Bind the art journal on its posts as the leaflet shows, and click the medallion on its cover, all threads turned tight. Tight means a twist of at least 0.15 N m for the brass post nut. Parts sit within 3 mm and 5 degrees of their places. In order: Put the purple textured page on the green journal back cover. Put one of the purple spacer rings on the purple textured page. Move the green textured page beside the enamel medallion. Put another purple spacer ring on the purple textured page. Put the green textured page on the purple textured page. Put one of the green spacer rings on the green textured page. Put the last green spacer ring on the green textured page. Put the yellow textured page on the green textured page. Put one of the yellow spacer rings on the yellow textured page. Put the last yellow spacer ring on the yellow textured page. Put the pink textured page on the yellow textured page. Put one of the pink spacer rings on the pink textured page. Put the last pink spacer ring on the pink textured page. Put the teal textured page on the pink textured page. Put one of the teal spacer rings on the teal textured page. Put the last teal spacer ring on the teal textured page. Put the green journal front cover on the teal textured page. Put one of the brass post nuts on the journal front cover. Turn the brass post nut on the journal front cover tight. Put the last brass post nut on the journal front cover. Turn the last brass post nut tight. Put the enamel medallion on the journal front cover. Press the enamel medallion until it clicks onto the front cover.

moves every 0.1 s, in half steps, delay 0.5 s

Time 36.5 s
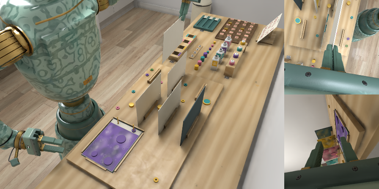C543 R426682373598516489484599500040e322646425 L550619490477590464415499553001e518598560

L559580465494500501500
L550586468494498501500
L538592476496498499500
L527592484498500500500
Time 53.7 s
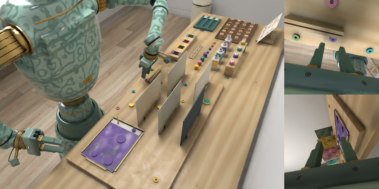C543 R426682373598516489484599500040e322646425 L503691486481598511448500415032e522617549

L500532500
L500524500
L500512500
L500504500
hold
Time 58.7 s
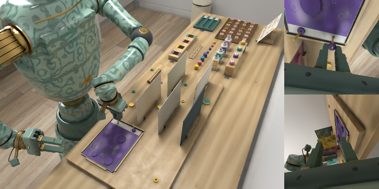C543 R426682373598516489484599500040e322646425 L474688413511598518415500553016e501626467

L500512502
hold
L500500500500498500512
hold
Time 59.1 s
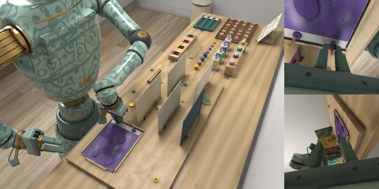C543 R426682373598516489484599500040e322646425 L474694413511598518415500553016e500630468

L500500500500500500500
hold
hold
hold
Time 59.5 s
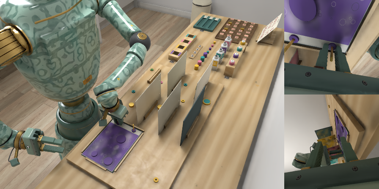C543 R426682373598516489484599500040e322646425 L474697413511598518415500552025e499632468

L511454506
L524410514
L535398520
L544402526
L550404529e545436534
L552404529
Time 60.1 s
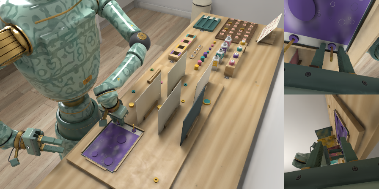C543 R426682373598516489484599500040e322646425 L474697413511598518415500552028e499632468

L552404529
L554406531
L557412534498500502500
L565418535495500503503
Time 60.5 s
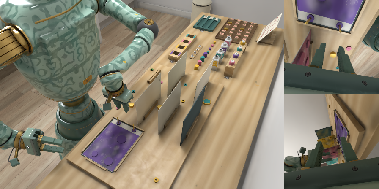C543 R426682373598516489484599500040e322646425 L481676417511598517415501552028e508617472

L574438541490500509500e536482577
L582458544484500512503e538514591
L589478547477500514500e534538601
L591492550475500516500
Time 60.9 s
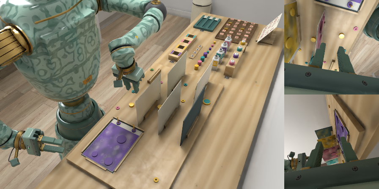C543 R426682373598516489484599500040e322646425 L492656424511598517415500552028e516602480

L591500550473500516500
L589500547473500516505
L589500547473498518500
L589500547473498518500
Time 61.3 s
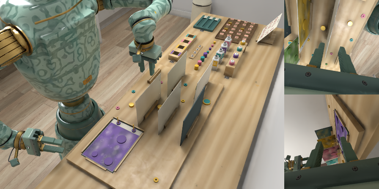C543 R426682373598516489484599501040e322646425 L508642433505599509415500552033e524598497

L591504548475500514500
L591510548478500513500e492532533
L587522547484500510500
L585534549489500506503
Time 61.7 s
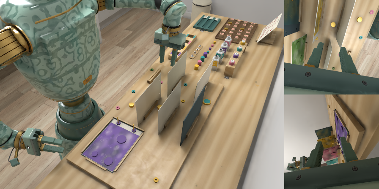C543 R426682373598516489484599500040e322646425 L528641444493599488415500553038e528609519

L585542549
L584548546
L582554544
L576552541
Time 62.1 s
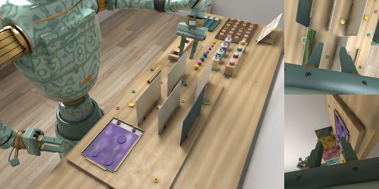C543 R426682373598516489484599500040e322646425 L549641455481593469415500552038e526616531

L544530526
L513508506
L500498498
hold
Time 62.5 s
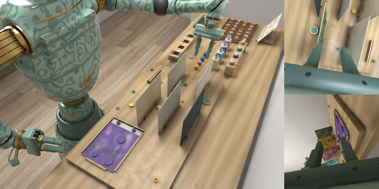C543 R426682373598516489484599500040e322646425 L568650466478590464415500552041e526619530

L500500498500500500500
hold
R510480504489494494500 L500506498
R525444508470482487500 L503520496
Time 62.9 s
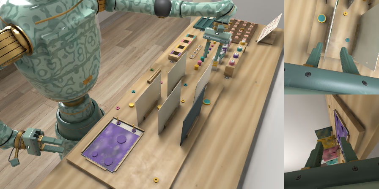C543 R426682373598516489484599500040e322646425 L579658472478591464415500552041e526618524

R537420512457476481500 L505532495
R540414515453474478500 L507534495
R540414515453472480500 L505528497
R538416514453472480500 L500516498
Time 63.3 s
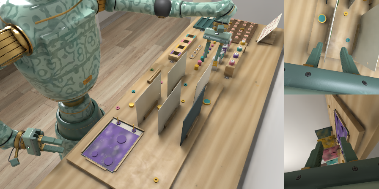C543 R426682373598516489484599500040e322646425 L579658472478591464415500552041e526618523

R538418516453474478500 L500508500500500500460
R538416516451474478500
R536418516453472478500
R536420514453472478500
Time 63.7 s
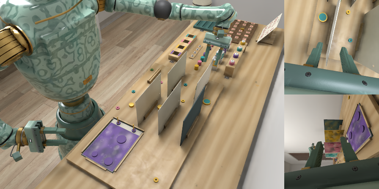C543 R433667376600502502499595470040e325651423 L580664471478591464415500552041e526620520

R536420514453474478500e540506403
R536420516453474480500e545498398
R534420516453474480500e556492396 L500490500
R534422514453474478500e564482393 L500472500
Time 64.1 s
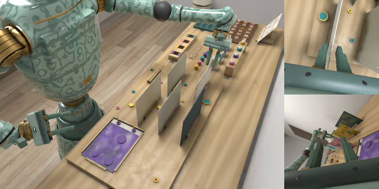C543 R441648380597491524522576439040e331657411 L580666471478591464415500552005e526621519

R534422514453474478500 L500452500
R534422514453474480500 L500438500
R525442510464480484500 L486424498491500505500
R510472504 L459410489473500516500
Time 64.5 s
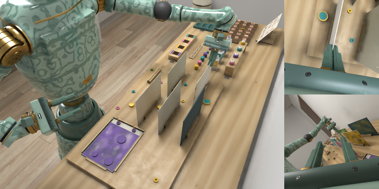C543 R449630384587490548547545424040e340658389 L580666471478591464415500552001e526620519

R500492502498498498500 L438402484462500524500
R498498502500500500500 L430400482457500527500
L427408476457500527500
L418420470459500528500
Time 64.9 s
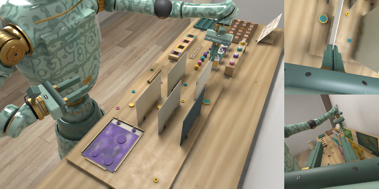C543 R457613387574498567567507426040e356651365 L580657471478591464415500552001e527617520

L407438464461500526500
L399460459466500523500
L398482457470500519500
L398500453475502516500
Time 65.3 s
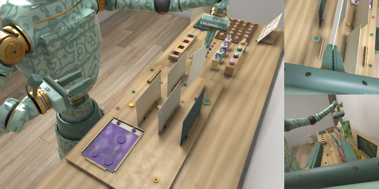C543 R458610388571500570570500429040e359648361 L566634467464572440415501552001e525618534

L401510451477502514500
L401512451477500514500
L399512451479500515500
L400512453479500515500
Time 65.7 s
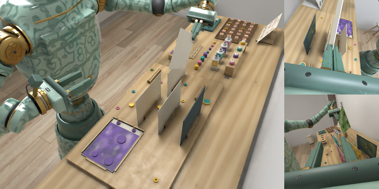C543 R458610388571500570570500429040e359649361 L546623458455547424414500552001e520629543

L400514453478500513500
L401514451478500513500
L403512451480500513500
L402512453480500513500
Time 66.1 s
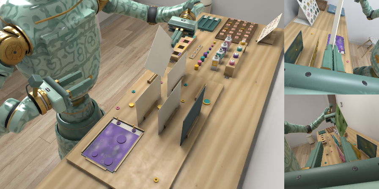C543 R458610388571500570570500429040e359649361 L527625448451531419415500552001e514639545

L425510465484500510500
L464504486
hold
hold
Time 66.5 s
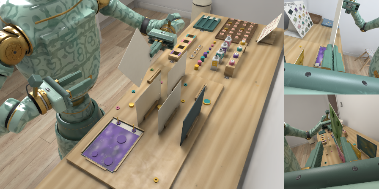C543 R458610388571500570570500429040e359649361 L505628437449513415415500552001e505654542

hold
hold
R519494505500476500500
R538492512500454498488
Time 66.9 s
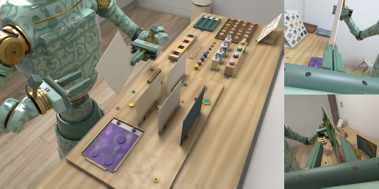C543 R458610387571500570570500429040e359649361 L490630430448500414414500552001e496664537

R544494526500464500500
R538498543500484500500
R520498538
R509498518500502500472
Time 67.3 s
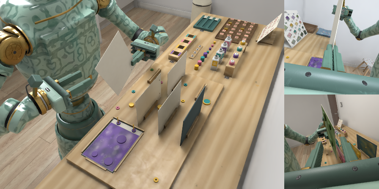C543 R459610388569500572572500431040e359649361 L490630430448501415415500552001e496664537

R503500505
hold
hold
L498498500500500502539
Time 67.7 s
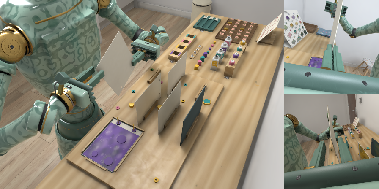C543 R468608394551500586586500449028e377646354 L490630430448501415415500552001e496664537

hold
hold
L500500500
R496504499504502503500 L503500505500500498500
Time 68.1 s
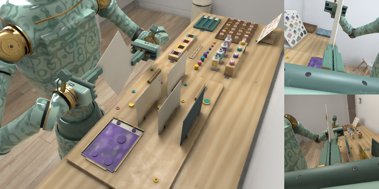C543 R468608395552500585585500448000e378647354 L490630430448501415415500552001e496664537

R480530489519512509500 L514506525509500493500
R463556476536524518500 L521514542520500487500
R454568472545530522500 L506522523532500479500
R454572470547530522500e406550600 L491528494541502474500
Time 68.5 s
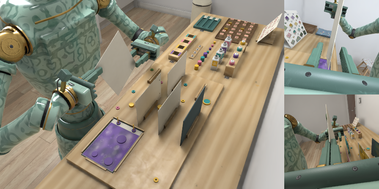C543 R468609396552500585585500448000e378647354 L490630430448500415415500552040e496664537

R457574466545530522500e422550613 L484532477547502471500
R457574466545530524500e427532610 L484534475548500469500
R455574468547530524500e430512602 L485536471548500469500
R455576468547530522500e439502597 L483538467548500469500
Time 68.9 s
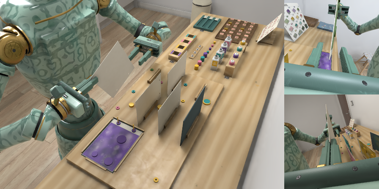C543 R463617392563491577577519439000e366651360 L493632435448513415415500552040e499660542

R455578466545530522500e457506602 L485540459548500469500
R459578469545530524500e468504596 L485542455548500469500
R466580472545528524500e473494579 L484542453548500469500
R476582476545528522500e477488563 L482542448545500471500
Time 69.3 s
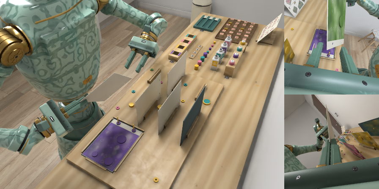C543 R454633384581480555556553436000e347660383 L490640430455552427415500553040e512646537

R485584481545530522500e483490552 L483542446545500471500
R494586487545530524500 L482542448548500469500
R502588490545530524500 L482540448548500469500
R501582492541528521500 L482538448545500471500
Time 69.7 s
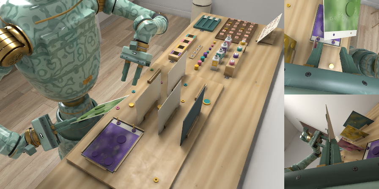C543 R444651377595482527530581450000e336661405 L487649421470583453415500553040e521633515

R499550496524516514500 L482536448543500471500
R500516500509504506500 L484532453541500472500
L487518469527500484500
hold
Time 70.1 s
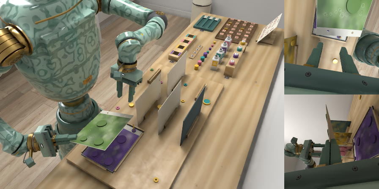C543 R442670372600494500506597478000e332659417 L483659409491599487415500553040e518618486

R502496502498500500500
hold
hold
hold
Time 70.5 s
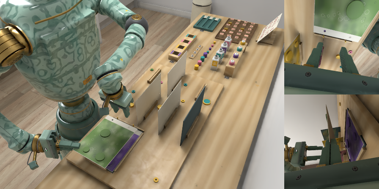C543 R442680371599503490496600494000e332658419 L480667398512597520415500552040e496609459

L498500500
L498500500
hold
hold
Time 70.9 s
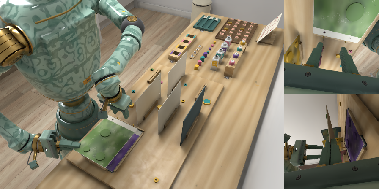C543 R442679371599503490496600493000e332658419 L480667398512597521415500552040e492609456

hold
R508502513
R516504525
R517504529
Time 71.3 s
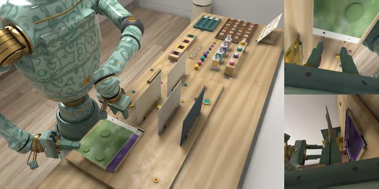C543 R442679371599503490496600493000e332658419 L480667398512597521415500552040e492609456

R516504527
R512504516
R503506507
R500508502
R500510500
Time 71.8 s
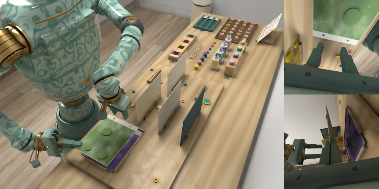C543 R444680374599503490496600493000e333659421 L480667397512597521415500552040e492609456

R500510500
R500508500
R500504502
hold
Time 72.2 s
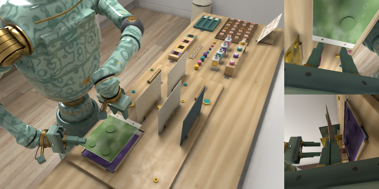C543 R446681377599503490496600493000e334660423 L480667397512597521415500552040e492609456

hold
hold
R498504500502502502500 L520476536
R498508498505502507500 L541450570
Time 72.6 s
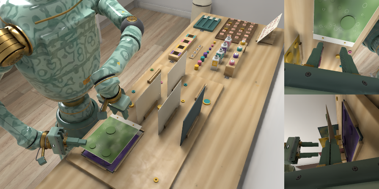C543 R447683377599503490496600493000e335661424 L480667398512597521415500552040e492609456

R502508500505500509500 L549440583e582458570
R500508500505500507500 L549444585
R498508500505502507500 L549450585502504498500
R500508500505502507500 L552458590502508498500
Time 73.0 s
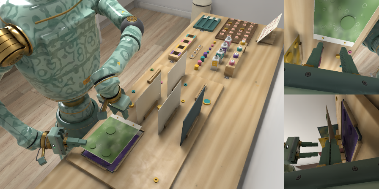C543 R446684377599504489495600494000e335661424 L481665400512597521415500552040e496607458

R500508498505500507500 L555468594502510498500
R500510498505500507510 L557480595504514499497e548492591
R498506500503502505500 L557490595504520499500e543504596
R498500500500502502512 L557496597504522499500e536508599
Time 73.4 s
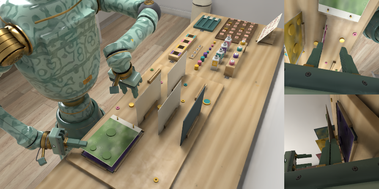C543 R447686377599510489490599497000e333659420 L490654416513597520415500553040e509600470

R500498502 L557496597504522499500e528510602
R500498502500500500511 L557498597504522499497e521516607
R500500500 L557500597505522497500
R498500498 L557504597505522497500
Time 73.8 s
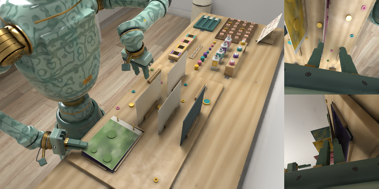C543 R447688377598515489485599501010e331658415 L502649437516597519421501561037e521595490

R489498492 L555516594503522496500
R476498484 L554532590503524496500
R471500479 L549550581503524496500e476568597
R469500479500500500503 L543568572503522496500
